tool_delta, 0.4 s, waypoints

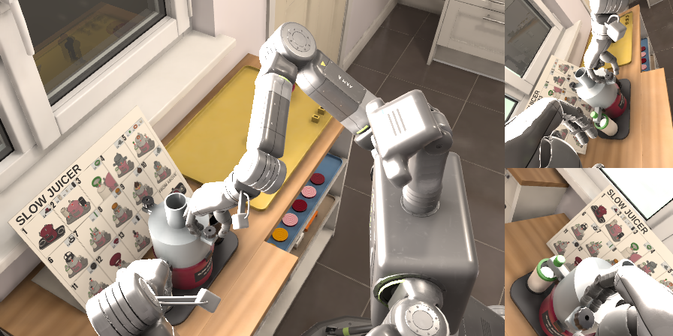R -86 936 677, 0 100 1, -98 0 20, 33, tips 15 22 124, 24 71 125, 6 71 125, -10 40 66, -22 40 58. L -146 804 429, 0 100 1, 7 1 -100, 32, tips 15 -23 124, 24 -70 125, 6 -70 125, -10 -40 66, -22 -39 59. Base. Camera 1957, 0 74 68, 100 0 0

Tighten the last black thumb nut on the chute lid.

R500502501499500406501t500500500i500500500m500501500r500500500l500499501 L500501500500500500501t500500500i500500500r500500500l501500499 B500500500
